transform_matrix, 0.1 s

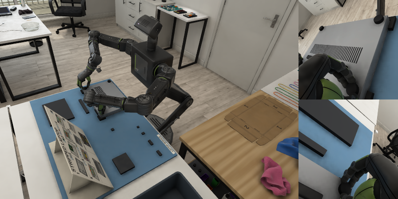R 448 -190 55, 1 0 -100, 100 -4 1, 16, tips 13 31 123, 25 62 125, 6 63 125, -10 43 56, -22 42 51. L 450 104 56, -1 -1 -100, 66 75 -1, 17, tips 15 -31 124, 24 -63 125, 6 -62 125, -10 -43 56, -22 -42 51. Base. Camera 782 1019 954, -47 -61 -64, -83 56 7
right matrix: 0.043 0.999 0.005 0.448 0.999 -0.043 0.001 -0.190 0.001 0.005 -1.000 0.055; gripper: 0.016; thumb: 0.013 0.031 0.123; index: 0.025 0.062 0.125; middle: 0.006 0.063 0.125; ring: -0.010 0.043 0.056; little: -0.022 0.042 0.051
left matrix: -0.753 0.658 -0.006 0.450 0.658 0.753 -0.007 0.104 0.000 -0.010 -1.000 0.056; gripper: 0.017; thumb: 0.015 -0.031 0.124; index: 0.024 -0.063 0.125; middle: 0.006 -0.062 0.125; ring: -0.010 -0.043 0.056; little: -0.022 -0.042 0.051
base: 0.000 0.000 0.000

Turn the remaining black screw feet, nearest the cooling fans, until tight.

right matrix: 0.053 0.999 0.005 0.448 0.999 -0.053 -0.004 -0.191 -0.004 0.006 -1.000 0.056; gripper: 0.001; thumb: 0.019 0.053 0.115; index: 0.022 0.052 0.121; middle: 0.005 0.051 0.120
left matrix: -0.745 0.667 -0.006 0.448 0.667 0.745 -0.003 0.104 0.003 -0.006 -1.000 0.056; gripper: 0.001; thumb: 0.012 -0.051 0.116; index: 0.022 -0.050 0.121; middle: 0.006 -0.052 0.121; ring: -0.011 -0.043 0.056; little: -0.021 -0.041 0.051
